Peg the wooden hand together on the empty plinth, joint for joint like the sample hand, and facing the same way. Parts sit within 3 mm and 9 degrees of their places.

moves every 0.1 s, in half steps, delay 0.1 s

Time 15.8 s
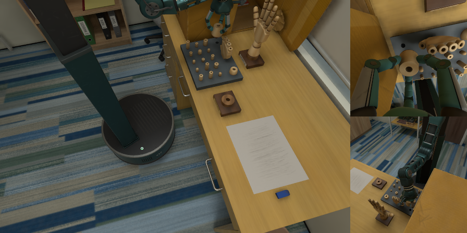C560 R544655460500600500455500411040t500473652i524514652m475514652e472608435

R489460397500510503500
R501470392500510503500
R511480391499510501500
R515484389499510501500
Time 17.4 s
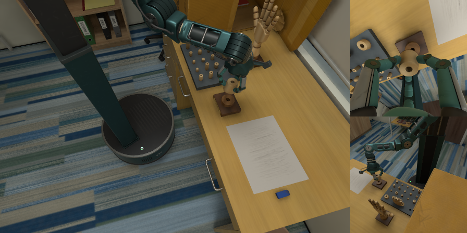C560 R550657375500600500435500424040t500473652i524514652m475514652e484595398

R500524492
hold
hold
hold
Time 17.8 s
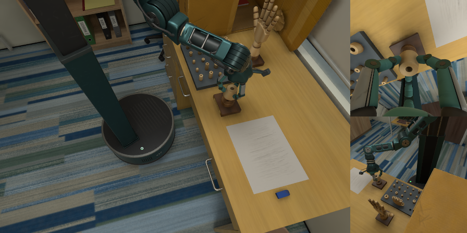C560 R550662372500600500435500424040t500473652i524514652m475514652e485593396

R500506503
R502514504
R502518504i482490492m520490491
R501516501i482490492m520490491
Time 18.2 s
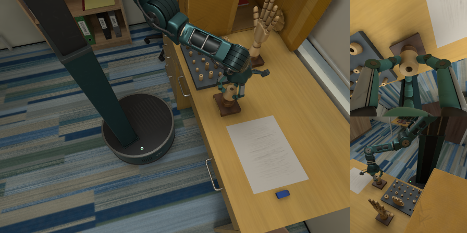C560 R551664373500600500435500424040t500473652i524514652m475514652e485593396

R500516500i482490492m520490491
R500514500i482490492m520490491
R500514500i482490492m520490491
R500514500i482490492m520490491
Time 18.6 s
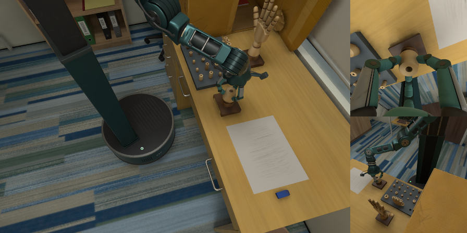C560 R551667373500600500435500424040t500473652i524514652m475514652e486592395

R500514500i482490492m520490491
R500512500i482490492m520490491
R500508500i482490492m520490491
Ri482491492m520490491
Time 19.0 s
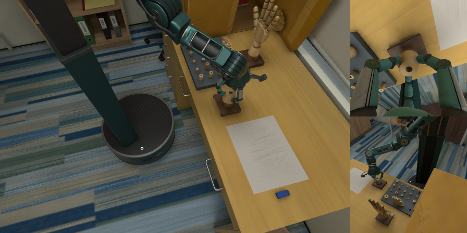C560 R551670373500600500435500424040t500473652i524514652m475515652e487590395

Ri482491492m520490491
Ri482491492m520491491
Rt500511496i486493494m515493494
Rt500504499i495497499m505497499
R500500500t500499500i501500500m499500500
Rt500499500i501501500
Rt500498500i501501500m499501500
Rt500498500i502501500m498501500
R499498501t500494500i505503500m495503500
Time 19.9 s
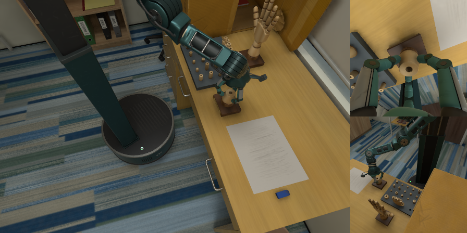C560 R551670373500600500435500424044t500471652i526515652m473516652e487590395

R499492501t500494500i505503500m495503500
R500484500m497502500
R501464501
R502448507t500499500
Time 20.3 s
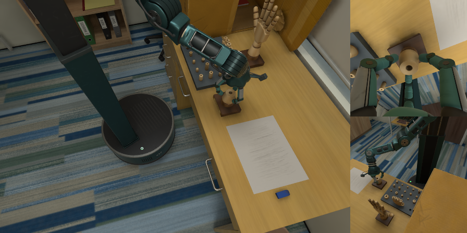C560 R551668373500600500435500424055t500465652i531518652m468518652e487591395

R510448539
R519462574
R528486599
R530506606
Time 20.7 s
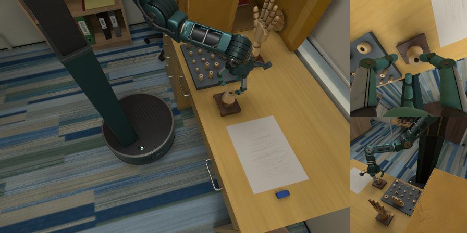C560 R553658380500600500435500424056t500464652i531518652m468518652e484596401

R530524606
R530532601501502501500
R525544594
R523548581
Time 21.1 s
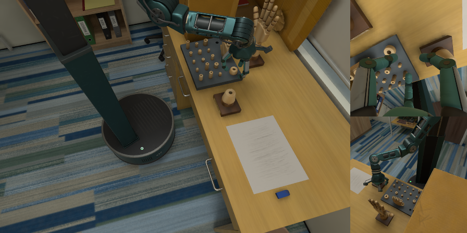C560 R559662402499600500435499424056t500464652i531518652m468518652e486598411

R515548555
R508540529
R502522510
R500506503
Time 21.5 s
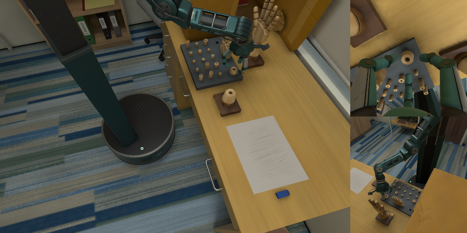C560 R562672414499600500435499424056t500464652i531518652m468518652e489597416

hold
R500500500
R500502500t500502500i498499500m502499500
R501516499499498499500t500505500i496498500m504497500
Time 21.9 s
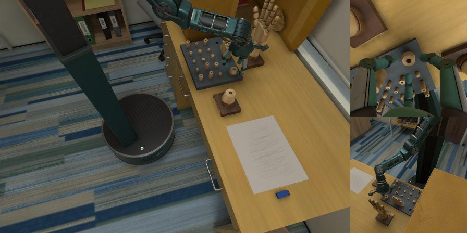C560 R562672415499600500435500424056t500464652i531518652m468518652e489597416

R503528500
R501532501t500504500i496498500m504498500
R501526501t500504500i496498500m504498500
R500514500t500504500i496498500m504498500
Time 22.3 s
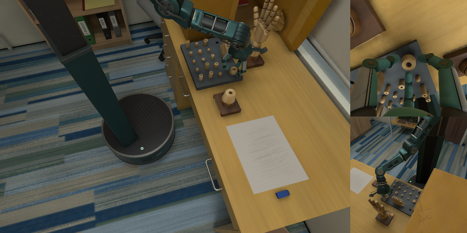C560 R562677415500600500435500424047t500469652i528516652m472516652e491595416

Rt500504500i496498500m504498500
Rt500504500i496498500m504498500
Rt500504500i496498500m504498500
Rt500504500i496498500m504498500
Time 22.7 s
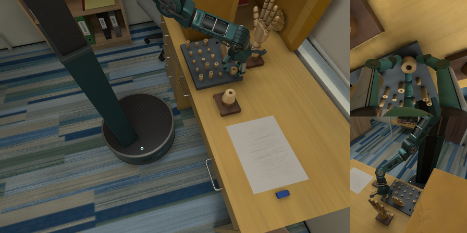C560 R563679415500600500435500424037t500473652i523514652m476514652e493594416

Rt500504500i496498500m504497500
Rt500501500i499500500m501499500
Rt500504498i494497497m507496497
R500498500t500508496i489494495m512493494
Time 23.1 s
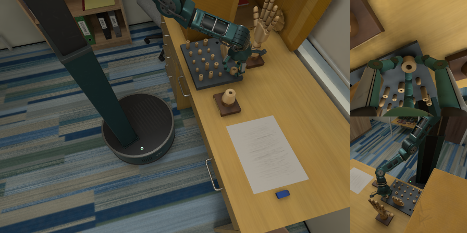C560 R562679415500600500435500424033t500476653i521512653m478513653e492594416

R500490500t500511495i486492493m515492492
R500478500t500510496m514492493
R500468500
R499462499
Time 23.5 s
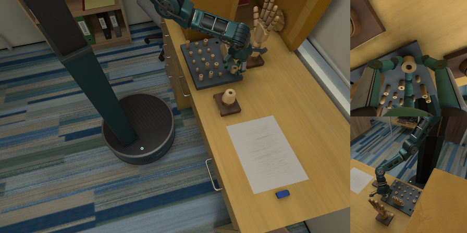C560 R562676415500600500435500424030t500477652i520512652m480512652e491595416

R497458494
R494456483
R490446461
R483440438
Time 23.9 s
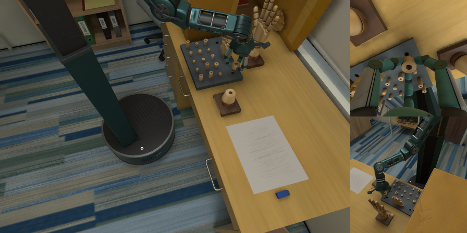C560 R562667412500600500435500424030t500477652i520512652m480512652e488598416

R477438419
R472444409
R473452402
R473460402
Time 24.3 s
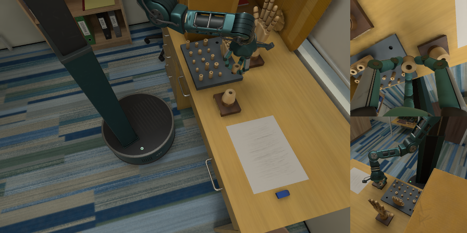C560 R557655395500600500435500424030t500477652i520512652m480512652e485599410

R473474402
R473488408
R480508433
R490520461
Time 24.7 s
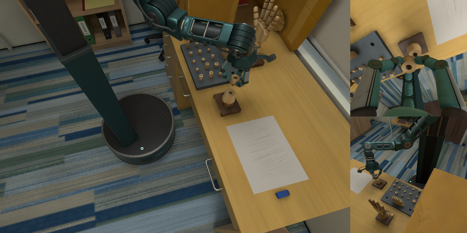C560 R551651376500600500435500424030t500477652i520512652m480512652e484595399

R495518485
hold
hold
hold
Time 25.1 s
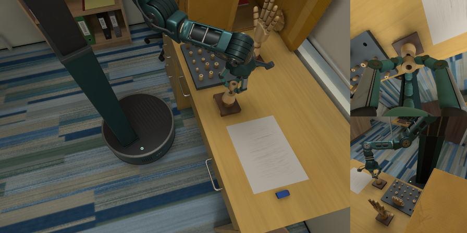C560 R550653373500600500435500424030t500477652i520512652m480512652e484594396

hold
R500508500
R501516501
R501520501
R501518501
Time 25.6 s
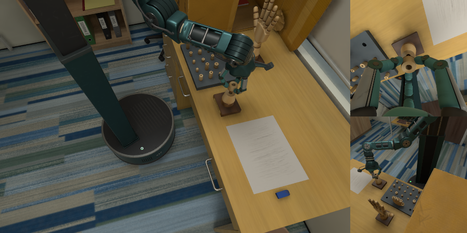C560 R550655373500600500435500424030t500477652i520512652m480512652e484594396

R500516500
R500514500
R500514500
R500514500
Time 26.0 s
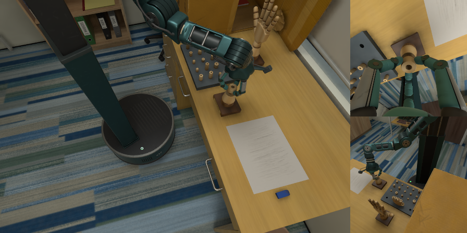C560 R551659373500600500435500424030t500477652i520512652m480512652e485593396

R500514500
R500514500
hold
hold
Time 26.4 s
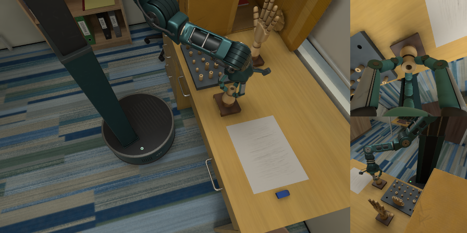C560 R551661373500600500435500424030t500477652i520512652m480512652e485593396

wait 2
Rt500505498i494496497m507496497
R500500500t500499500i499500500m501500500
Ri501500500m499500500
R500500500t500498500i501501500m499501500
Rt500498500i502501500m498501500
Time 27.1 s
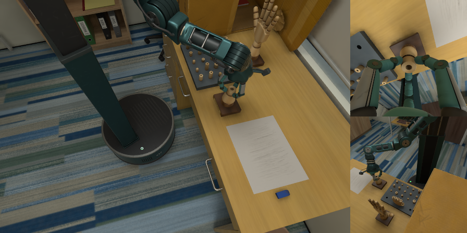C560 R551662373500600500435500424033t500476652i521512652m478513652e485593396

R500498500t500497500i502501500m498501500
R500492500t500492500i508504500m492504500
R500484500t500490500i509505500m491505500
R499468504t500491500i508505500
R501454514500502500500
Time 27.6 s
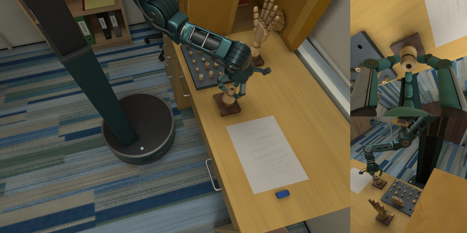C560 R551660373500600500435500424047t500468652i527516652m472516652e485593396

R502450545500508500500m498501500
R502456578500516500500
R503468600500524500500
R505478607501528501500
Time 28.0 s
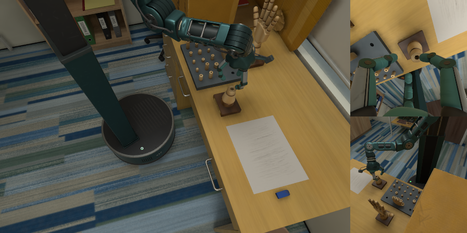C560 R551651381500600500431500428057t500463652i532518652m468518652e482598402

R505488610501532501500
R503492609500532500500
R503498609500534500500
R503500609500534500500
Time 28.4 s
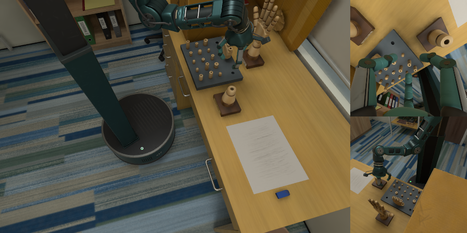C560 R552647403500600499417500444057t500463652i532518652m468519652e477605415

R505506610503532500500
R503512609501532499500
R504520602500528500500
R502526592500522500500
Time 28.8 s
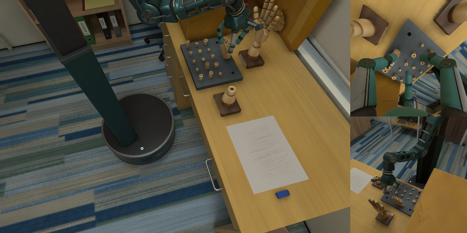C560 R553648426500600500406500465057t500463652i532518652m468519652e473608426

R503530565
R500530538
R501518514
hold
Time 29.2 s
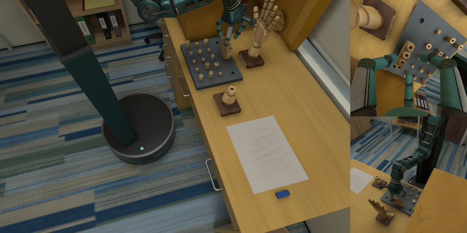C560 R553654440500600499403500474057t500463652i532518652m468519652e471609431

R500500500501502499500
hold
R500500500500500500500
R500504500t500502500i498499500m502499500
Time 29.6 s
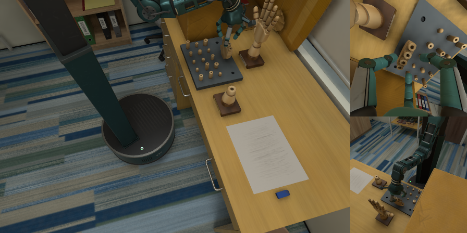C560 R553655440500600500403500475057t500463652i532518652m468519652e471609432

R500522500t500504500i496498500m504498500
R500542500500500503500
R500550500t500504500i496498500m504498500
R501546499t500504500i496498500m504498500
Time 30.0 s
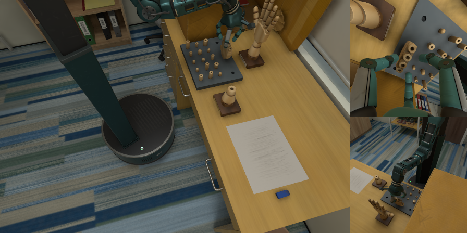C560 R553659440499600500403499475051t500466652i529517652m471517652e471609432

R500538500m504498500
R500530500t500504500i497498500m504498500
R500516500t500504500i496498500m504498500
R499506499m504498500
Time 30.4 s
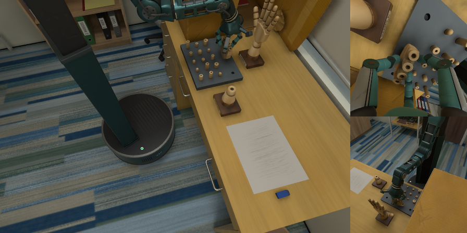C560 R553667440499600500403499475042t500470652i525515652m475515652e471609432

Rt500504500i497498500m504498500
Rt500499500i496498500m504497500
Rm505497500
Ri496498500m500500499
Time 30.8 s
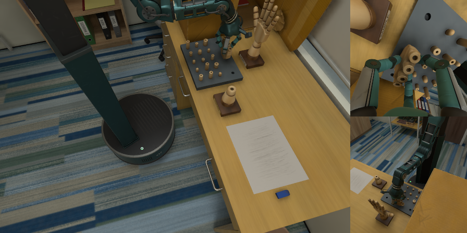C560 R553668440499600500403499475036t500472652i522513652m478513653e471609432

Ri496498500m499501500
Ri496498500
R501498501i496497500
R501490501i495497500
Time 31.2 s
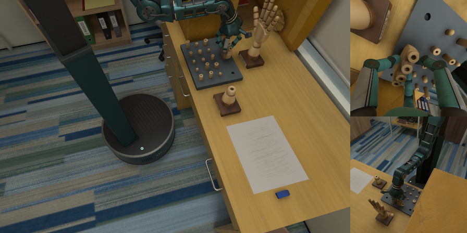C560 R553668440499600500403499475034t500470652i518511653m479512653e471609431

R500478500i498499499m502499499
R500466500t500506498i494497497m508496497
R499460499t500511496i490494494m513492494
R500458492t500514495i487492493m514492493
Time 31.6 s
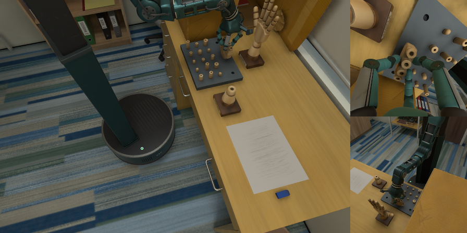C560 R553663440499600500403499475029t500470652i515509652m482511652e471609432

R499456477i489493493m509494495
R497448453i491494494m506496497
R496442428i492494495m503497498
R493442410501500499500i493494496m503496499
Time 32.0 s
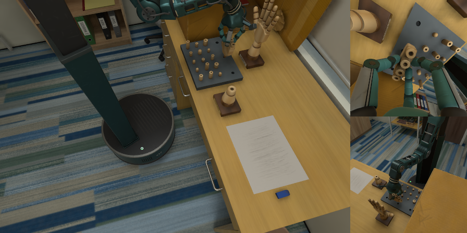C560 R553654434499600500403499475023t500470652i512507650m487508649e471609430

R493448401i493493496m503496499
R493452398i494493496m503495499
R494454397i494492496m503495498
R491458394i494492496m502495498
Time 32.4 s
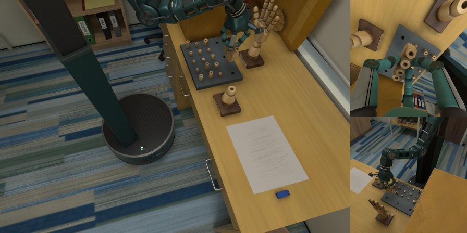C560 R551643413500600501403500475023t500470652i512507650m487508650e473608423

R493462393t500515495i494491496m502494498
R491468391i495491496m502494498
R491472391499500499500i495490496m501494499
R491480394i495490496m501494499
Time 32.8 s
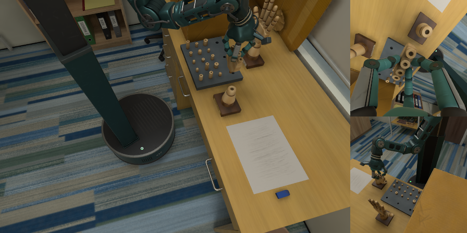C560 R550636391500600501403500475023t500470653i512507650m487508650e477605413

R492488403t500515494i496490496m501494498
R494504427i496490496m500494498
R497516456i496489496m500494498
R499514480i496489496m499494499
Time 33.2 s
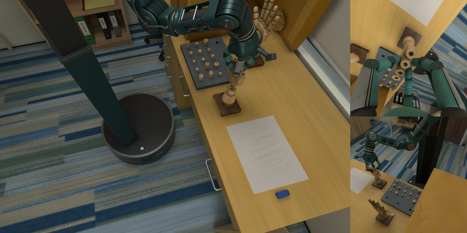C560 R548635373500600500403500475023t500470653i512507651m486508650e479600403

Ri496489496m499493499
Ri497490496m499493499
R499500501i497490496m499493499
Rt500516494i497490496m499493499
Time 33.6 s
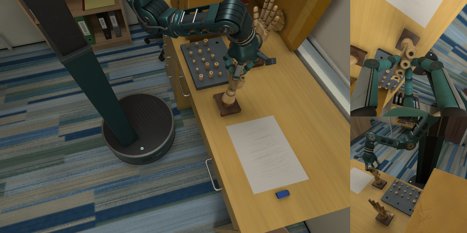C560 R548636372500600500403500475023t500470652i512507650m486508650e479600402

Ri496490496m499493499
R500494500i496490496m499493499
R500486500503500500500i496490496m499493499
R500480497504502498500i496490496m499493499
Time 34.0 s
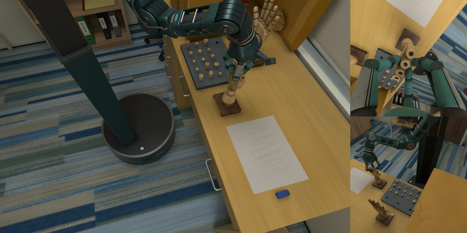C560 R548636372500600500403500475024t500470652i512507650m486508650e478600402

R498480496506502497500i496490496m499493499
R499484499i496490496m499493499
Ri496490496m499493499
Ri496490496m499493499
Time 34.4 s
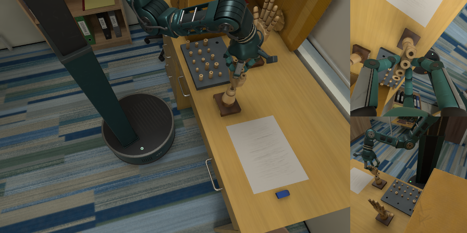C560 R548632371502600503403503476024t500470652i512507650m486508650e479599400

Ri496490496m499493499
Ri496490496m499493499
R500502500i496490496m499493499
R500510500i496490496m499493499
R500516500500502500500i496490496m499493499
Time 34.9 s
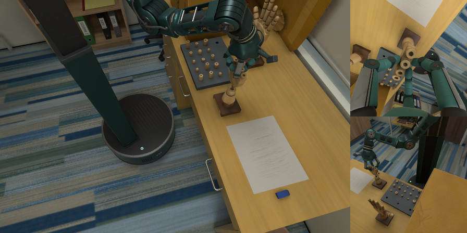C560 R548633372502600503403503476024t500470652i512507650m486508650e479599400

R499518501i496490496m499493499
R499518501i496490496m499493499
R499516501i496490496m499493499
R500514500i496490496m499493499
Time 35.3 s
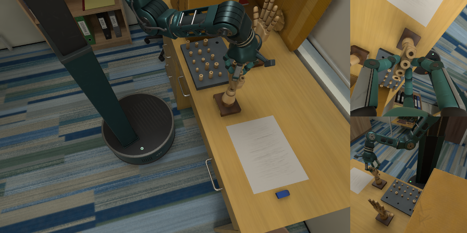C560 R548637372502600503403502477024t500470652i512507650m486508650e478600401

R500514500i496490496m499493499
R499514499i496490496m499493499
R499512499i496490496m499493499
R500510500i496490496m499493499
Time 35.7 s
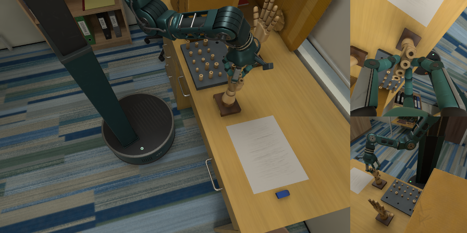C560 R548640372502600503403502476024t500470652i512507650m486508650e477601401

Ri496490496m499493499
Ri496490496m499493499
Ri496490496m499493499
Ri496490496m499493499
Rt500508497i498495498m500497499
R500498500t500499500i499500500m501500500
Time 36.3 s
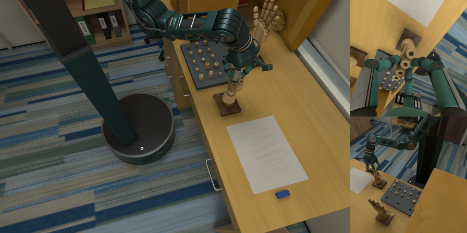C560 R548640372502600503403503477024t500470652i512507650m486508650e477601402

Ri501501500m499501500
R500498500t500499500i502501500m498501500
Rt500499500i502501500m497502500
Rt500498499i503502500m497502500
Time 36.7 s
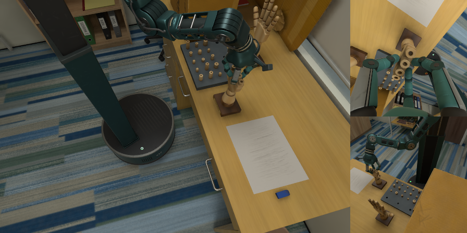C560 R548640372502600503403502477027t500467653i514508651m485509650e477601402

R500496500t500493500i513508501m488507502
R500488500i514508501m488507502
R499472499t500497500i512507501
R499450499t500502500i506504501m494503501
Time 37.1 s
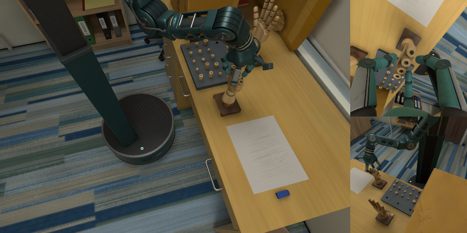C560 R548639372502600503403502477048t500461653i525515651m475515651e477601401

R492438512t500504500
R480440539500498500500t500504500
R467464568500496500500
R457490591500492500500
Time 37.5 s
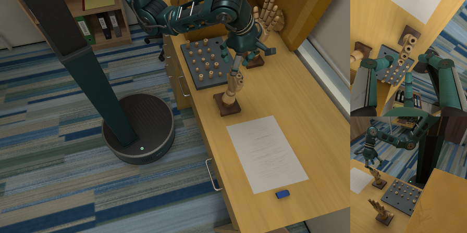C560 R545627376502600503403503476051t500465653i529517652m471517652e478600402

R452514603500490503500
R453526604500488503500
R455530602500486503500
R456532601499486501500
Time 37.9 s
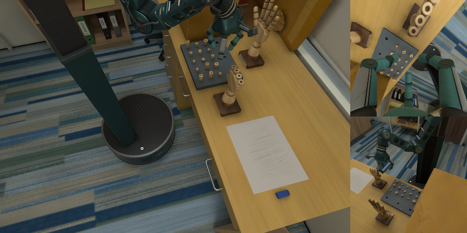C560 R536630397502600502405502469051t500466653i529517652m471517652e470608412

R455536602500486500500
R456540601501486501500
R455542600500486503500
R456542598500486500500
